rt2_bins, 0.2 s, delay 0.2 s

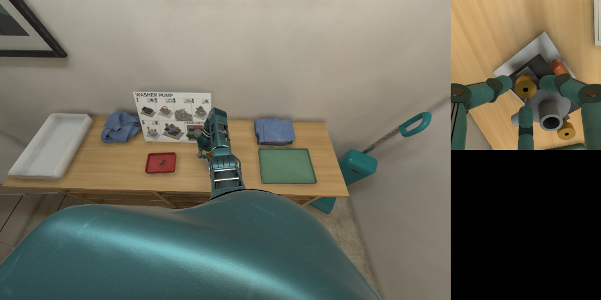R 443 282 116, 0 0 -100, 92 -39 0, 39, tips 0 -28 153, 24 14 152, -24 14 153. Base. Camera 92 29 884, 46 21 -87, 41 -91 0

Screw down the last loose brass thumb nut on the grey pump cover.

0 127 128 125 128 128 128 189 128 128 128 128 128 128 128 128 128 128 128 128
